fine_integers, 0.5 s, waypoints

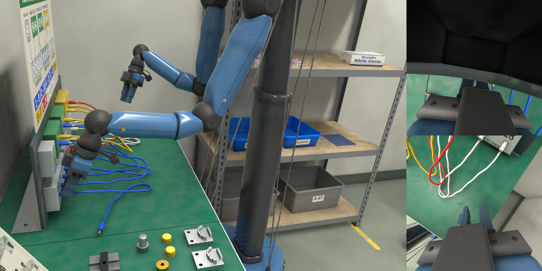R 423 -334 147, 34 30 -89, 67 -74 0, 24. L 634 270 70, 43 1 -90, 1 -100 -1, 14. Base. Camera 527 1147 613, -29 -87 -39, -96 28 7
42268,-33374,14729,-27111,-10429,-6491,2356,63417,27044,6985,-30583,-114,-6879,1406,0,0,0

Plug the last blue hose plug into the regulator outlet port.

42209,-33404,14766,-27118,-10433,-6528,2356,62861,27065,7643,-30598,-102,-6847,2357,-10,-2,3
